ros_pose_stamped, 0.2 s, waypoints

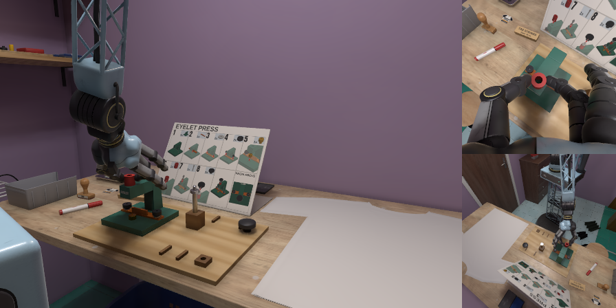R 582 527 162, 49 49 -72, 71 -71 0, 23, tips 0 -25 176, 30 94 176, 0 21 178, -30 95 177. Base. Camera 140 -244 405, 73 65 -21, 66 -75 0
pose: {position: {x: 0.5816, y: 0.5265, z: 0.1616}, orientation: {x: -0.857, y: -0.356, z: -0.346, w: 0.142}}
gripper: {position: 0.0230}
thumb: {thumb_x: 0.0000, thumb_y: -0.0250, thumb_z: 0.1756}
index: {index_x: 0.0303, index_y: 0.0942, index_z: 0.1762}
middle: {middle_x: 0.0000, middle_y: 0.0213, middle_z: 0.1779}
ring: {ring_x: -0.0303, ring_y: 0.0948, ring_z: 0.1766}
base: {forward: 0.0000, left: 0.0000, turn_left: 0.000}

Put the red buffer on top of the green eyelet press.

pose: {position: {x: 0.5817, y: 0.5268, z: 0.1603}, orientation: {x: -0.857, y: -0.356, z: -0.346, w: 0.142}}
gripper: {position: 0.0247}
thumb: {thumb_x: 0.0000, thumb_y: -0.0254, thumb_z: 0.1753}
index: {index_x: 0.0303, index_y: 0.0940, index_z: 0.1763}
middle: {middle_x: 0.0000, middle_y: 0.0227, middle_z: 0.1776}
ring: {ring_x: -0.0303, ring_y: 0.0947, ring_z: 0.1767}
base: {forward: -0.0001, left: 0.0000, turn_left: 0.000}
